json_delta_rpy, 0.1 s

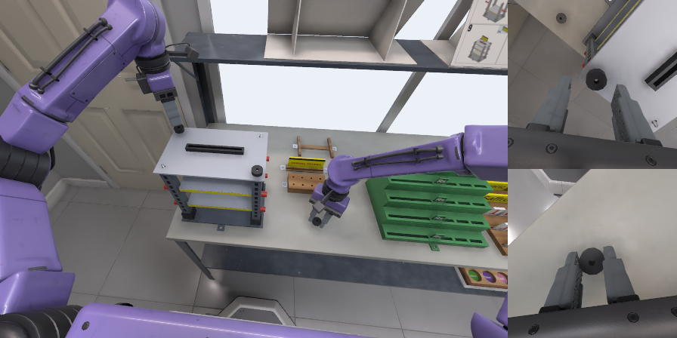R 416 -169 47, -22 12 -97, 48 88 0, 27. L 547 264 325, -1 -1 -100, -86 -51 1, 47. Base. Head 6 52. Camera 125 8 653, 62 6 -78, 10 -99 0

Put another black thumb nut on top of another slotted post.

{"right": {"grip": 0.00}, "left": {"position": {"x": 3.2, "y": 3.2, "z": 1.0}, "rotation": {"roll": -0.4, "pitch": 0.9, "yaw": 4.2}}}
